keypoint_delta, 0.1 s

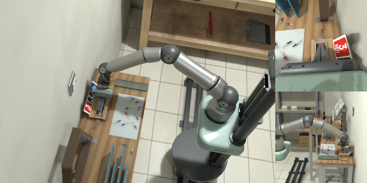R -112 1620 859, -12 71 -69, -99 0 17, 1. Camera 1659, 5 86 52, 100 -6 0

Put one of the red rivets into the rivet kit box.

R500512500495501501504501500
